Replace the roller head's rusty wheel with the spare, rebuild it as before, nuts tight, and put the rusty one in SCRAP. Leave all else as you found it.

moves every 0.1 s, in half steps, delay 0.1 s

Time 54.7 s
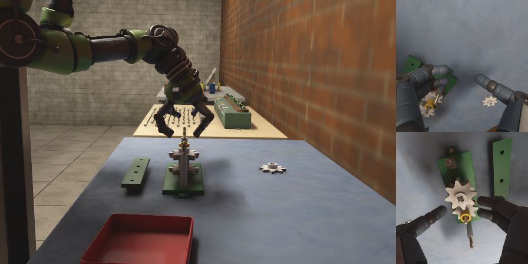C511 R494552496500600500401500511050t500466631i512533632m488533632e413495439 L493547557500600500586500552042t500530629i512470631m488471631e392492560

R500546500
hold
hold
hold
hold
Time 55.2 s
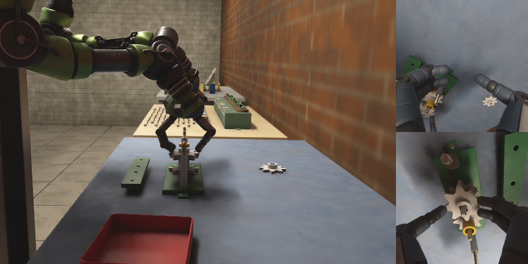C511 R494560496500600500401500511050t500466631i512533632m488533632e413496440 L493547557500600500586500552042t500530629i512470631m488471631e392492560

hold
R499500498t500509499i500492498m500491499 Lt500499500i500501500m500501500
Rt500512499i500488498m500488499 Lt500496499i500504499m500503499
Rm500489499 Lt500499500i500501500m500501500
Rt500508499i500488499m500489499 Lt500495499i500504499m500504499
Rt500506500i500495500m500494500 Lt500499501i500502500m500502500
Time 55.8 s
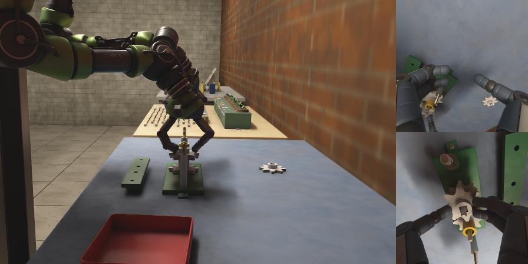C511 R494560495500600500401500511030t500476630i512524631m488523631e413496440 L493547557500600500586500552038t500528629i512473631m488472630e392492560

Rt500505500i500495500m500495500 Lt500497499i500503499m500503499
Rt500501499i500500499m500499499 Lt500501501i500500501m500500501
Rt500503497i500497498m500497498
Rt500507495i500495497m500494497 Lt500501501
Rt500508495i500494497m500493497
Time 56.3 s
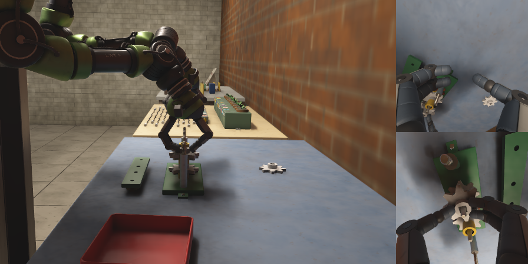C511 R494560495500600500401500511021t500481629i512518630m488518631e413496440 L492547557500600500586500552035t500527629i512474631m488474631e392492560

Rt500508496i500493497m500492497
Ri500492497
R500492500
R500480500m500492496
R500460500
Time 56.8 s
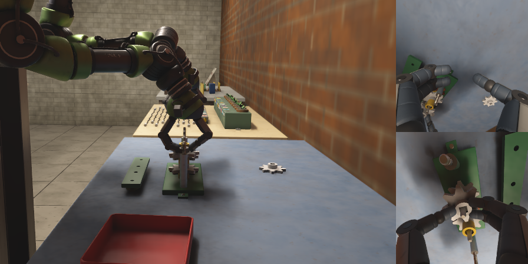C511 R494560495500600500401500511018t500483627i512518630m488518631e413496440 L492547557500600500586500552036t500527630i512474631m488474631e392492560

R500438500
R500426494500504500500 L498498491500502500500
R500426484500508500500 L499498477500504500500
R497440469500510500500 L500496448500510500500
R496458453500512500500 L501496415500518500500
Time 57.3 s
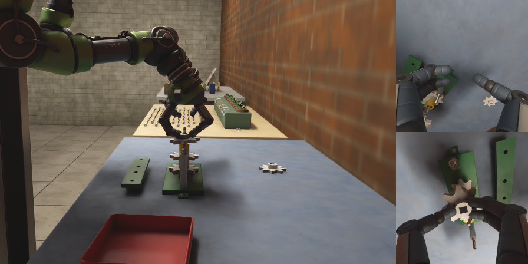C511 R495550495500600500401500513018t500483627i512518630m488518631e413495439 L492547556500600500586500551036t500527630i512474631m488474631e392492560

R497478429498514501500t500506498i500492496 L502498382500526500500
R499490403498518501500 L502500364500530500500
R499496382500520500500 L502500353500532500500
R499498367500522500500 L503498350500532500500
R499500361500524500500 L502500356498532501500
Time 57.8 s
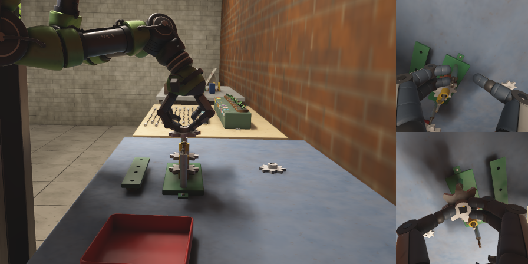C511 R495545481500600500403500522018t500482628i512518630m488518631e406495436 L493547536500600501593500537036t500527630i512474631m488474631e399493565

R499506358500526500500 L501502370498528501500
R498522369499524498500 L499514395498524501500
R498544391499522498500 L500528426498520501500
R498566418497520500500 L499548456497514500500
R497584442497520500500 L499566480
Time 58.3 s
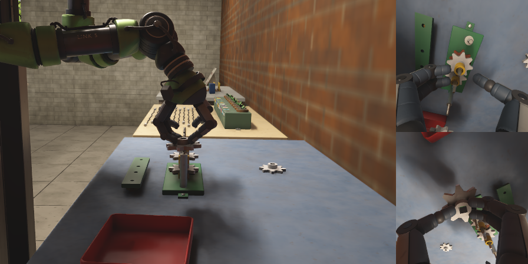C511 R495548455500600501407500538018t500482628i512518630m488518631e395492439 L494549512500600501598500520036t500527630i512474631m488474631e410495562

R497594460497520500500 L498568491499504498500
R499600474499520498500 L499558498
R498600483500518500500 L499540498
R499598490500518500500
R498586494500514500500
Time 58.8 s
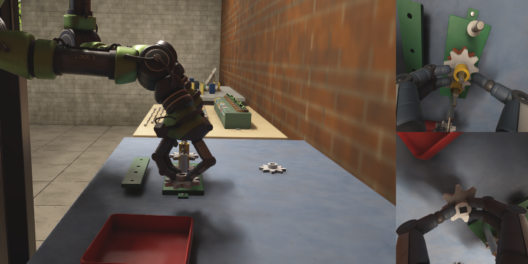C511 R495566447500600500413500550018t500482628i512518630m488518631e396493442 L494560509500600500599500516036t500527630i512474631m488474631e411496562

R497566497499512498500
R497542500
R498522501
hold
R497502500
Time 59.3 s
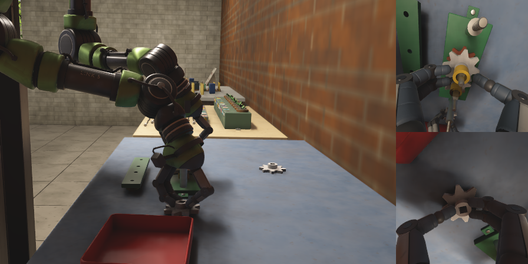C511 R495578446500600500417500556018t500482628i512518630m488518631e400494442 L494561509500600500599500516036t500527630i512474631m488474631e411496562

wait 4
L498498501
hold
hold
Rt500503499i500496498m500496498 L498500501t500491500i500506500m500509500
Rt500499500i500499500m500499500 Lt500490500m500511500
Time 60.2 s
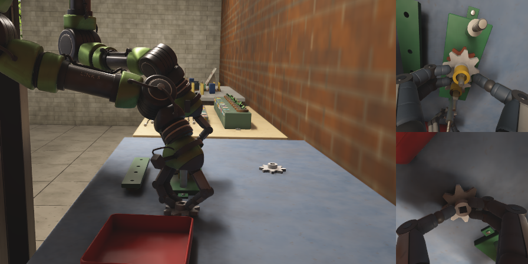C511 R495578446500600500417500556019t500482629i512518630m488518630e400494442 L494561509500600500599500516035t500527630i512474631m488474631e411496562

Rt500499500i500502500m500502500 L498500501t500495500i500506500m500506500
Rt500498500i500503500m500503500 Lt500496499i500506499m500504499
Rt500497500i500504500m500504500 Lt500498499i500501499m500502499
Rt500494500i500506500m500506500 Lt500495497i500502498m500504498
Lt500493496i500503497m500505497
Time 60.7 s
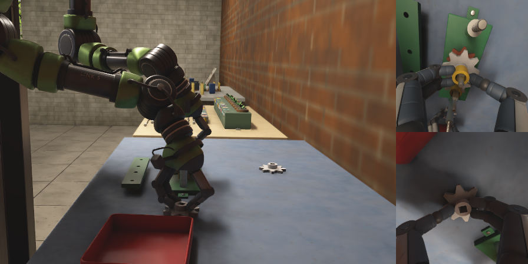C511 R495579446500600500417500556026t500478629i512521630m488521631e400494442 L494561509500600500599500516020t500519630i512481631m488482631e411496562

Ri500504500 Lt500493496i500505498m500506497
Rm500502500 Lt500494497
Rt500499500
R498494501 L498492501
R498482501 L498480501
